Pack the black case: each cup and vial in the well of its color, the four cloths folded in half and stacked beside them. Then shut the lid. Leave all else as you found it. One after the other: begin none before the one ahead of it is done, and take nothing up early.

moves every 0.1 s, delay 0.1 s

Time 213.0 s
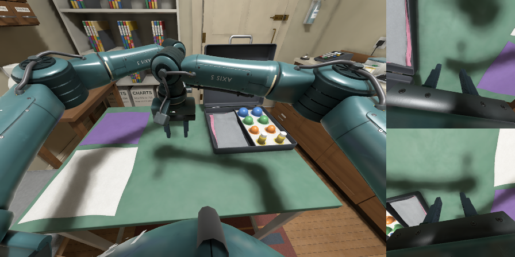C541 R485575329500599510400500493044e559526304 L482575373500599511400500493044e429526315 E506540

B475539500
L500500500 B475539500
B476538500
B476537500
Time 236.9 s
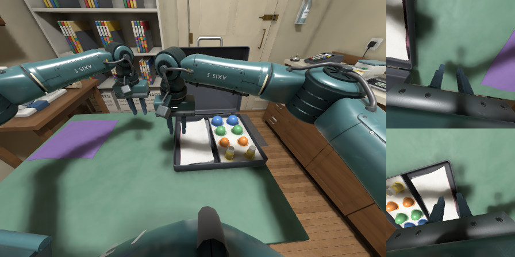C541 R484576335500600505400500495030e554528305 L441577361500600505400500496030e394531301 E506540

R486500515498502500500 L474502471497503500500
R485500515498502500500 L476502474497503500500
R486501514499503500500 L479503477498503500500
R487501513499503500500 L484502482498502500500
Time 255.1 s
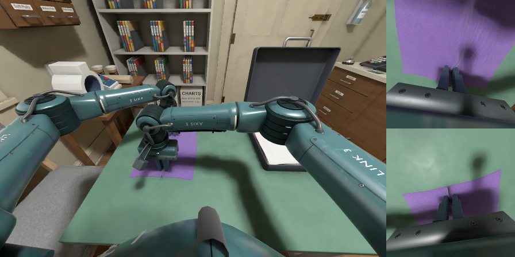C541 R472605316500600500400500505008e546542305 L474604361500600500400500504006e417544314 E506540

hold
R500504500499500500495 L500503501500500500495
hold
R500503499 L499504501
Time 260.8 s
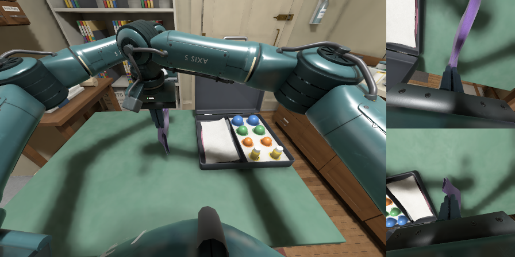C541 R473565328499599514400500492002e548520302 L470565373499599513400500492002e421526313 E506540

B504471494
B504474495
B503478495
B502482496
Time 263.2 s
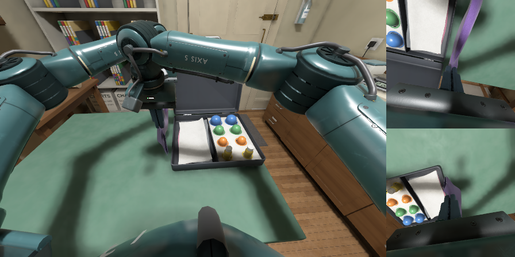C541 R473565328499599514400500493002e546520302 L470565373499599513400500492002e419526313 E506540

hold
hold
hold
hold
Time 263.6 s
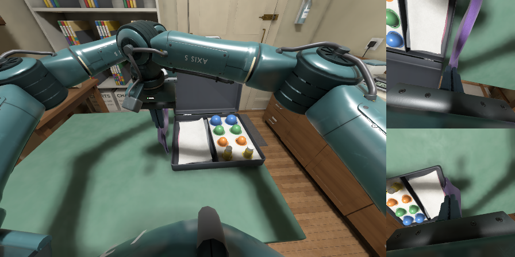C541 R473565328499599514400500493002e546520302 L470565373499599513400500492002e419526313 E506540

hold
hold
hold
hold
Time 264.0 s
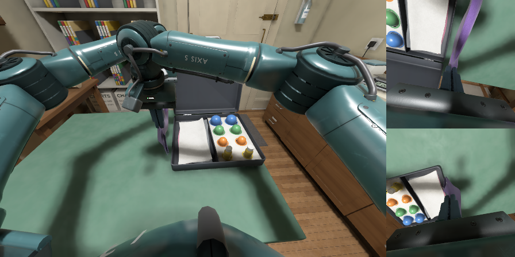C541 R473565328499599514400500493002e546520302 L470565373499599513400500492002e419526313 E506540

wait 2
R500503499 L500503500
R499507499 L499507500
R498511500 L498511500
R497513500 L497513500
R497514499 L498514500
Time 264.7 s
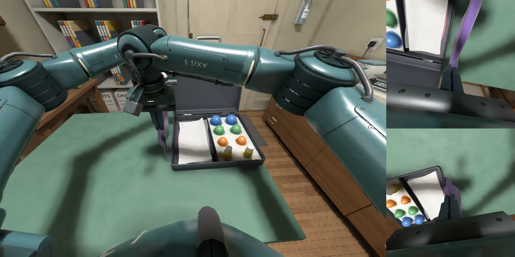C541 R472568328499599514400500493002e546522303 L469568373499599514400500492002e418528313 E506540

R498514499 L498514500
R500513499 L500513500
R502513499 L502513500
R505511500500501500500 L505512501
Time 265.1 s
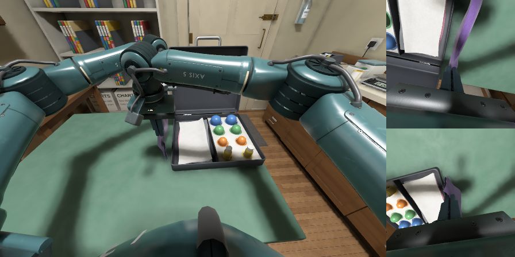C541 R472574328499599514400500492002e546525304 L469574372499599513400500492002e417531313 E506540

R508510501 L508510501
R510509500 L510509501
R511509500 L511509501
R511508501 L512509501
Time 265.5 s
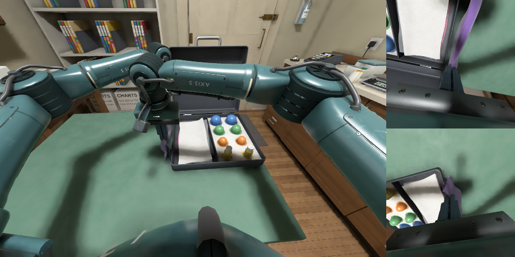C541 R475578328499599514400500493002e550527304 L472578373499599513400500492002e420532314 E506540

R512508501 L511508501
R512509500 L512508501501501500500
R512509501 L512509502
R511508501 L511509501500500500500
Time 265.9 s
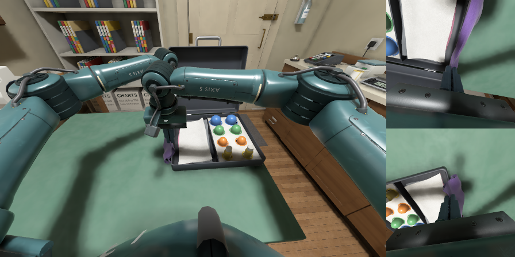C541 R480582329499599514400500493002e555529305 L477582373499599514400500493002e423534315 E506540

R511508500 L511509501
R511509500 L511508501
R512509501 L511509501
R511509501 L511510501
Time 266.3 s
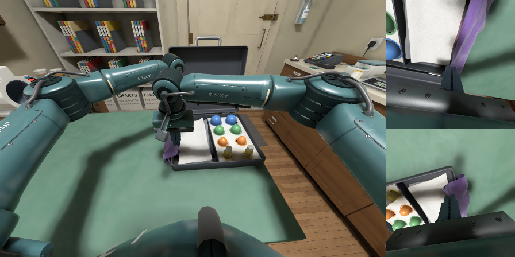C541 R485586329499599514400500493002e560531305 L482585373499599514400500493002e427536316 E506540

R510510500 L511510501
R510510500 L510510501
R511510501 L510510501
R510510501 L510510501
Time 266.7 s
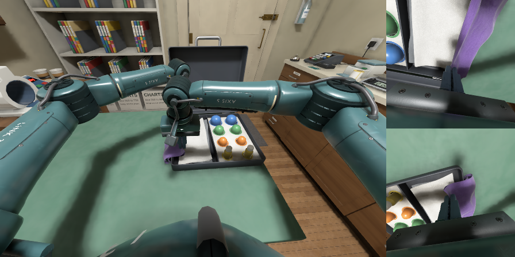C541 R490590329499599514400500493002e565533305 L487590374499599514400500493002e432538317 E506540

R511510501 L510509501
R511509500 L511509501
R511508500 L512508501
R512507501 L512507501
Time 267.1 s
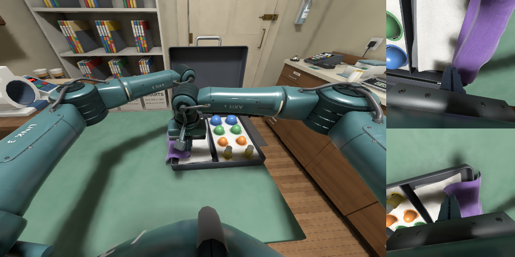C541 R494594330499599514400500493002e569535304 L491594374499599514400500493002e436540317 E506540

R513506501 L513506501
R514505501 L513506501
R513504500 L514505501
R513503500 L514503501
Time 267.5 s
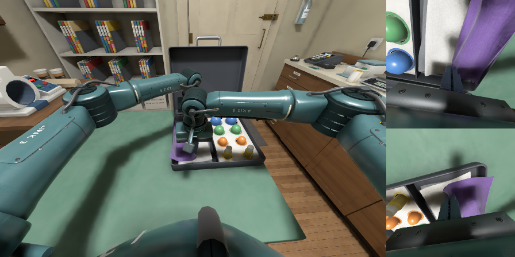C541 R500596330499599514400500493002e574536303 L497596374499599514400500493002e442541318 E506540

R514503501 L514502501
R514502501 L514502501
R514501501 L514502501
R513501501 L513502501
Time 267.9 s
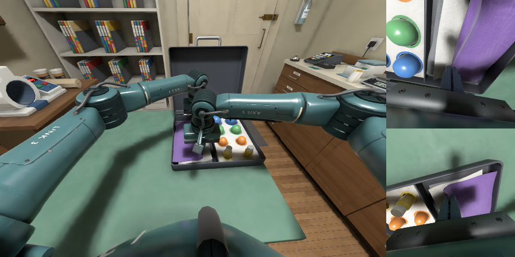C541 R506597330499599514400500493002e580537302 L503597375499599514400500493002e448541317 E506540

R511501501 L511501501
R509501501 L508501501
R507501500 L506500501
L504500501
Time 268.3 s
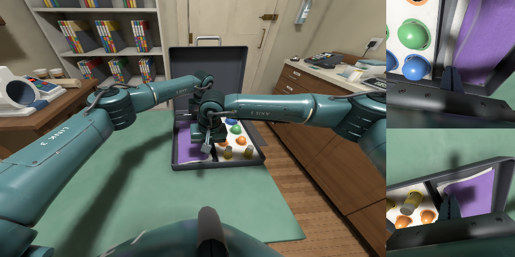C541 R510598331499599514400500493002e583537301 L507598375499599514400500493002e453542317 E506540

R501500500
hold
hold
R500500500500500500514 L500500500500500500514
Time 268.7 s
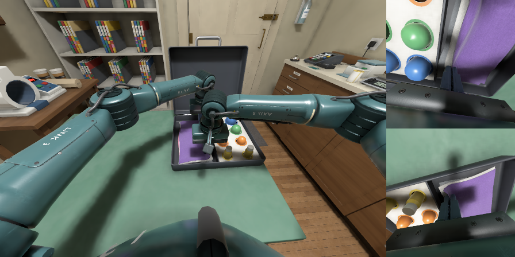C541 R511598331499599514400500493002e583537300 L508598375499599514400500493002e453542317 E506540

hold
hold
hold
hold
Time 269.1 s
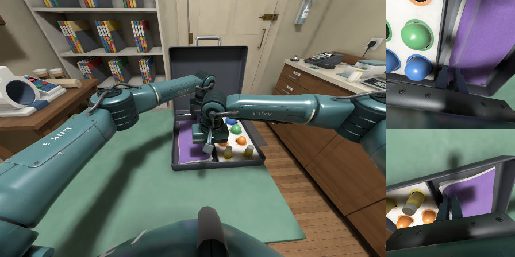C541 R511598331499599514400500493016e583537300 L508598375499599514400500493016e453542317 E506540

hold
R500498500 L500499500
R500492500 L500494501
R500485500501500500514 L500486501500500500506
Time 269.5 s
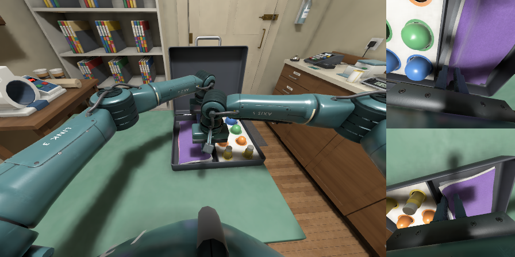C541 R511597331499599514400500493016e583537300 L508597375499599514400500493016e453541317 E506540

R501478499 L499478500
R503473497 L499473499
R506471494 L497470498
R508472491500500500514 L496471497
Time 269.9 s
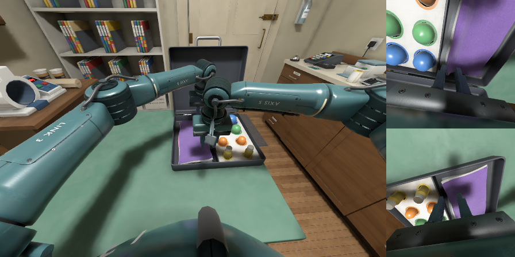C541 R512586330499599515400500493030e585531299 L507586375499599514400500493022e453536317 E506540

R512475489499500500500 L495471496
R515479488497500500500 L495472496
R519483485496500500500 L495474497
R522487483495500499500 L495478497
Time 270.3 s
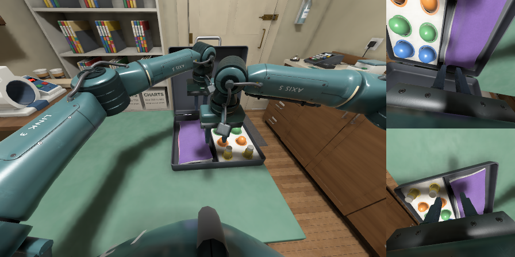C541 R519576324499599511400500493044e591527296 L505574374499599514400500493022e450530316 E506540

R524489482495500499500 L497483497
R523489483495500500500 L498487498
R522490485495500500500 L499493499
R519491487496500499500e515494488
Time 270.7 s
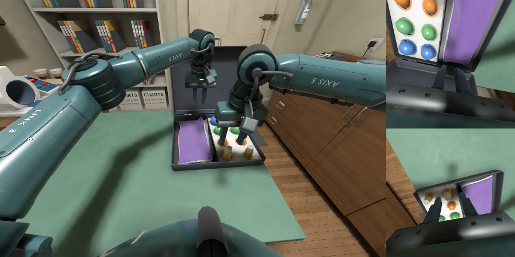C541 R528572317499600504400499493044e600526290 L504568373499599514400500493022e449527316 E506540

R514493489496500499500
R510495492
R506498496
hold
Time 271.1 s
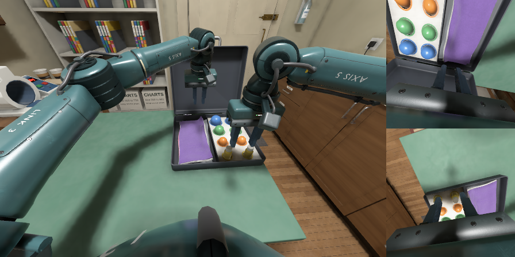C541 R533569313500600501400500493044e604525287 L504568373499599514400500493022e449527316 E506540

hold
hold
R500500500 L499504501
L498508503501500500500
L497512504
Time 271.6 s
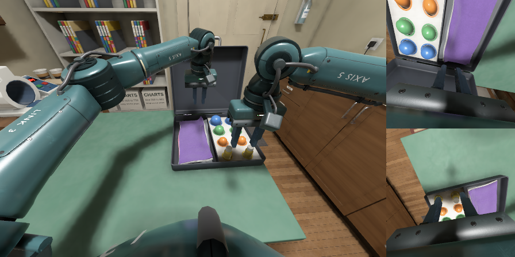C541 R533570313500600501400500493044e604525287 L504569373499599514400500493022e449528316 E506540

L497514505501500500500
L497516505501500500500
L496517505501500500500
L496516505502500500500
